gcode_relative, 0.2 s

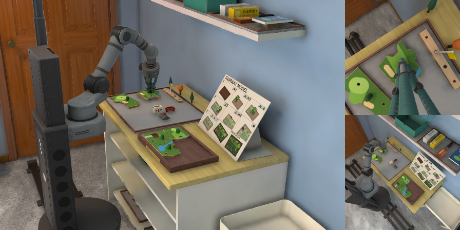R 580 324 49, 16 38 -91, 97 10 21, 18. Base. Camera -490 -1992 975, 43 81 -39, 89 -47 0

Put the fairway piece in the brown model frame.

G91 G1 X-2.3 Y-13.3 Z23.8 A-0.1 B0.3 C-3.8 S12.0
